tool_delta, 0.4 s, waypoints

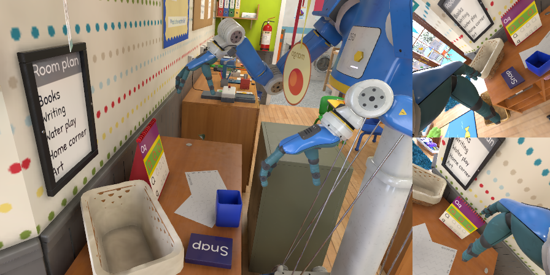R -21 246 932, 0 100 0, -100 0 0, 96, tips 15 -12 123, 21 106 124, 4 106 125. L 206 323 515, 0 100 0, 100 0 0, 96, tips 15 12 123, 21 -106 124, 4 -106 125. Base. Camera 642, 2 41 91, 100 -6 0

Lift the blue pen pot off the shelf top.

R500500597 L500500597 B500500500
